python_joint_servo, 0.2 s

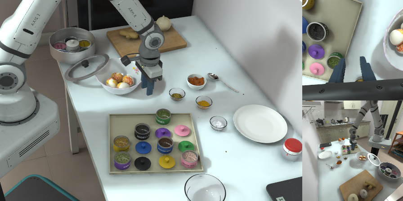R joints 37 27 118 1 34 -11, 425 -273 126, 0 1 -100, 45 89 1, 30. Torso joints 485. Base. Camera -519 -874 1086, 63 39 -67, 57 -82 7
arm.servo_j([0.647, 0.476, 2.068, 0.016, 0.601, -0.188])
arm.gripper.move(0.030)
torso.move(0.485)
base.move(0.000, 0.000, 0.000)

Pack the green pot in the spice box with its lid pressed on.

arm.servo_j([0.753, 0.518, 1.989, 0.004, 0.636, -0.284])
base.move(0.000, 0.000, -0.001)
